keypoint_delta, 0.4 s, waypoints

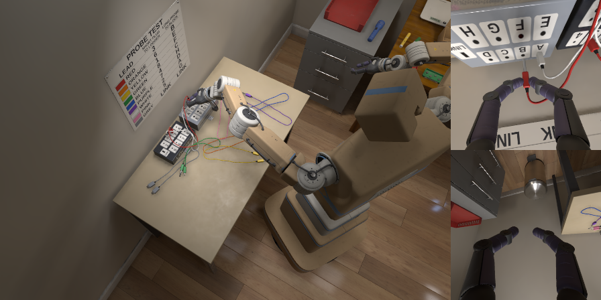R 598 1224 1012, -43 73 53, -79 -1 -62, 24, tips 0 -21 146, 0 20 147. L -187 1262 864, -64 71 29, -51 -11 -85, 6, tips 0 12 146, 0 -11 146. Base. Camera 1389, -2 90 43, 100 2 0

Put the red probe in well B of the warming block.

R500500500504500503497500497i500500500 L500500498503502506497500495t500489495i500517492 B500500500
